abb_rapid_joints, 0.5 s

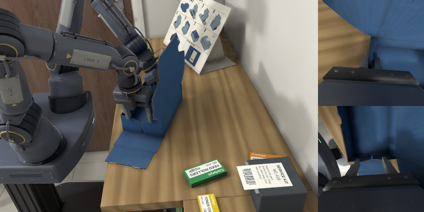R joints 2 20 24 112 -23 52 -39, 398 -100 929, 5 18 -98, 96 -27 0, 68. L joints -31 28 -20 120 -57 8 50, 491 110 883, 53 -15 -84, -26 -96 1, 12. Torso joints 453. Base. Camera 562 -882 1507, -10 82 -56, 99 6 -8
T_ROB_R: MoveAbsJ [1.7,20.3,23.9,112.3,-23.1,52.3,-39.4], vmax, fine, tool0;
T_ROB_R: g_MoveTo 67.5;
T_ROB_L: MoveAbsJ [-30.6,27.9,-20.2,120.1,-57.4,8.2,49.5], vmax, fine, tool0;
T_ROB_L: g_MoveTo 12.2;
Set_torso [452.8];
Set_base [0.0,0.0,0.0];

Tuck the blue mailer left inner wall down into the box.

T_ROB_R: MoveAbsJ [1.3,21.2,23.3,113.0,-24.3,51.2,-38.5], vmax, fine, tool0;
T_ROB_R: g_MoveTo 65.9;
T_ROB_L: MoveAbsJ [-32.3,29.3,-22.9,120.2,-58.6,6.4,50.8], vmax, fine, tool0;
T_ROB_L: g_MoveTo 3.1;
Set_torso [451.8];
Set_base [0.0,-0.1,0.0];
